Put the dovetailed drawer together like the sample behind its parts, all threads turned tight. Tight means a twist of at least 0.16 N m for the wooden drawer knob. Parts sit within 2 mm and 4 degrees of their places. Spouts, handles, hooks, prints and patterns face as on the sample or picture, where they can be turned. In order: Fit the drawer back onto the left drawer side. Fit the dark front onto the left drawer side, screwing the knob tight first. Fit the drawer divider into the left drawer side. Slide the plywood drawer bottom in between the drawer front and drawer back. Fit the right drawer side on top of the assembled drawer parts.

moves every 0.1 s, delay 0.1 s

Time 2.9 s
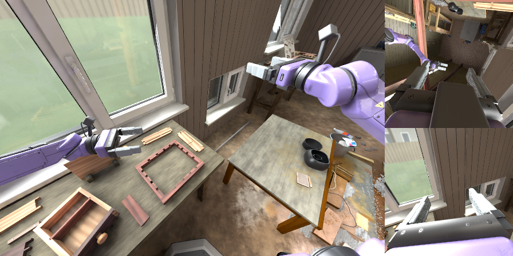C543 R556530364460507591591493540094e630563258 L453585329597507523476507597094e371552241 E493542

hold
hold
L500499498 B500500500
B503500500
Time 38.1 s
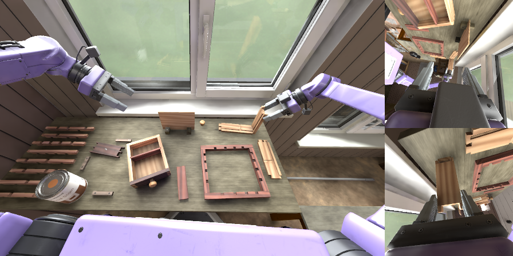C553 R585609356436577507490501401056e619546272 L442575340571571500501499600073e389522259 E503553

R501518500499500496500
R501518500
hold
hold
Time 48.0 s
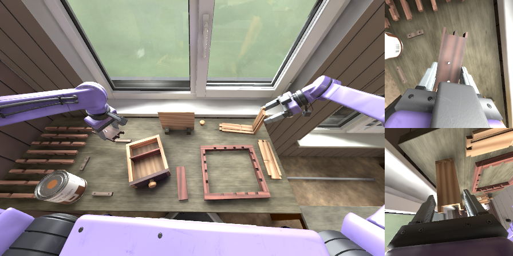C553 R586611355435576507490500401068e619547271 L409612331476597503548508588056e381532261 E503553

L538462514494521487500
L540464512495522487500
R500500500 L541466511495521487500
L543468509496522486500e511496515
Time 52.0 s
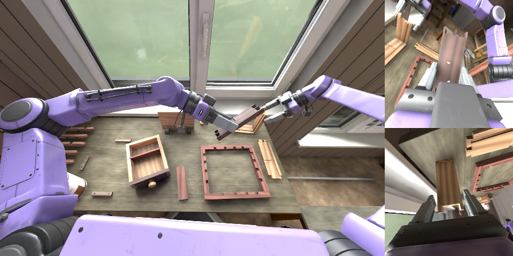C553 R586611355435576507490500401068e619547271 L532577313589539477500450413056e403558301 E503553

hold
R503496499
R507492499
R513484498500499500500
R516478497501498501506
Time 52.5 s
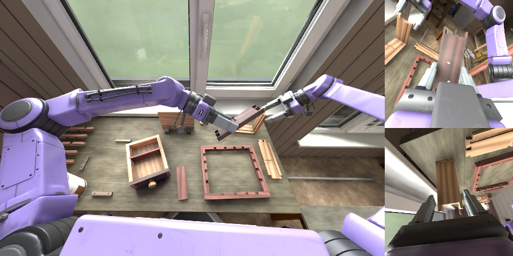C553 R587610355435575507490500401068e619546271 L532577313589540477500450413056e403558301 E503553

R515474496503495501500
R511475495504493502500
R507482496504493502500
hold
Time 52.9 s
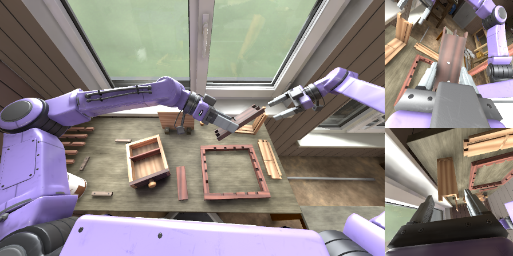C553 R591602354433574505495503400074e619545269 L532577313589540477500450413056e403558301 E503553

R501497499
hold
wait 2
R495495497503494501500
R491490494507487503500
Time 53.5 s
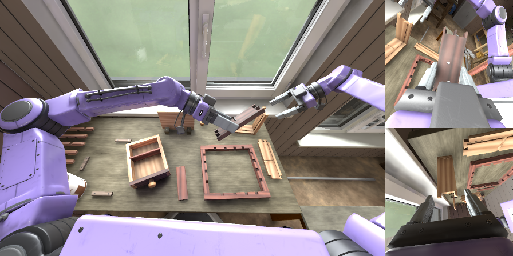C553 R592600354433574505498504400074e619545269 L532577313589540477500450413056e403558301 E503553

R487486491510481504500
R486485490511478505500
R485486490511478505500
R484486491511478505500
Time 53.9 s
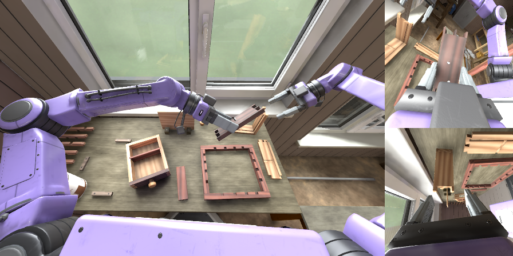C553 R589597351430571499514513402074e619545269 L532577313589540477500450413056e403558301 E503553

R484486490512478505500
R484486490512478505500
R485486489512477506500
R485486490511478506500
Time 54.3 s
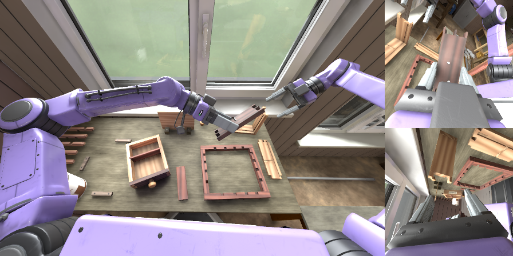C553 R584592348427568491537527411074e618545270 L532577313589540477500450413056e403557301 E503553

R485486490511478505500
R485486490511478505500
R485486490511478505500
R485486490511478505500
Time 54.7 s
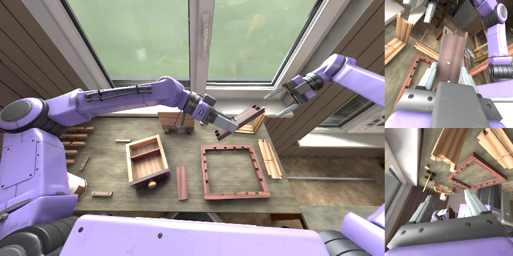C553 R579588345427565481555540427074e617544272 L532577313589540477500450413056e403557301 E503553

R486486490512478505500
R486486489512478506500
R486486489512477506500
R486486489511477505500
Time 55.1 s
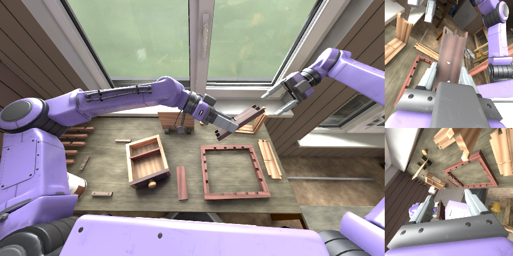C553 R574583342429564471568552449074e615543274 L532577313589540477500450413056e403557301 E503553

R486487490511478505500
R486486491511478505500
R486487490511478505500
R487487490511478505500
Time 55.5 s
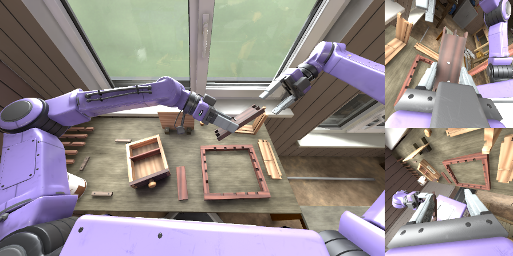C553 R570579338434564462574562474074e612541276 L532577313589540477500450413056e403557301 E503553

R486487490511478505500
R487487490511478506500
R487487491512478506500
R487487491512478506500
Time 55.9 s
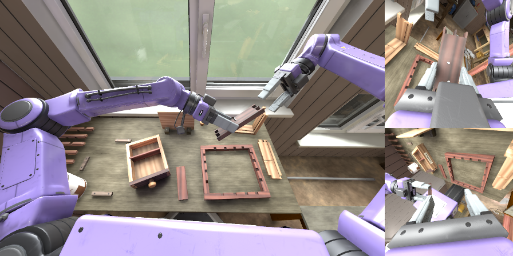C553 R565575335440566454574567501074e609538277 L532577313589540477500450413056e403557301 E503553

R487487491512478505500
R487487491511478505500
R487488491511478505500
R487488491511478505500
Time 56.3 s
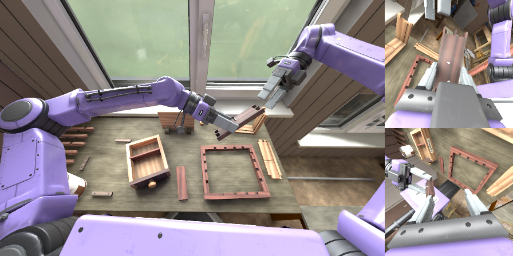C553 R561571332448569450566570528074e607536278 L532577313589540477500450413056e403558301 E503553

R487488491512478505500
R487487492512478505500
R487487492512478505500
R487487492511477505500
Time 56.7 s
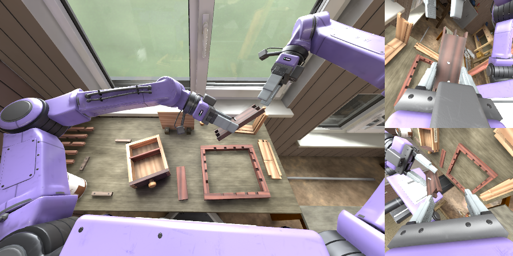C553 R557566329458574447550567555074e603532278 L532577313589540477500450413056e403558301 E503553

R487488492511477505500
R487488492511478505500
R487488492511478505500
R487487493512479505500
